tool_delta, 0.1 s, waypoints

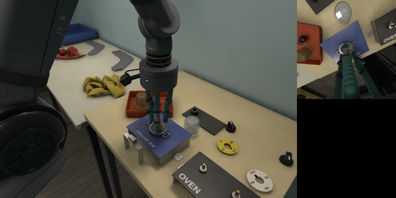R 23 385 428, 0 100 1, 79 0 -61, 37. Camera 474, -1 58 82, 100 2 0

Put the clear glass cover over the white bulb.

R503502478500500499500
